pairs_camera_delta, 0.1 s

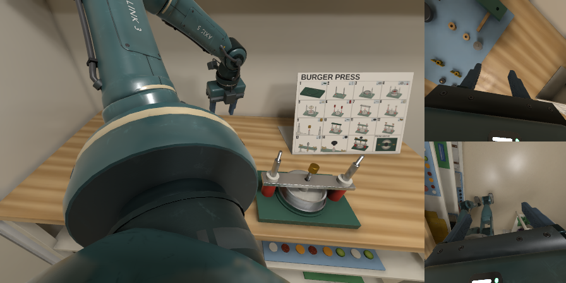R 350 341 -68, 0 77 64, 30 61 -74, 110. L 34 -102 628, -8 59 80, 95 -21 25, 60. Base. Head 72 39. Camera 483, 0 -77 -64

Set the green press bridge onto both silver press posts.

R: position x=+0 y=+0 z=+0 | L: position x=-23 y=-8 z=+22 rotation rx=+0.0 ry=-13.1 rz=-10.7
